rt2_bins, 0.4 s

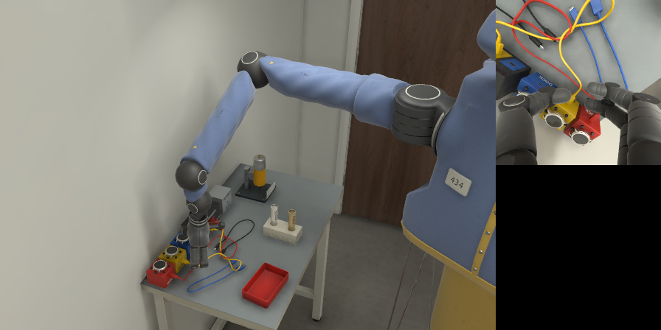R 517 -683 69, -1 -18 -98, 46 87 -16, 23, tips 0 -23 159, 15 22 160, -15 22 161. Base. Camera 1133 430 1243, -50 -67 -54, -79 61 -2

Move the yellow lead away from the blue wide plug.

0 127 130 128 128 128 130 216 128 127 128 128 129 128 128 129 127 128 128 128
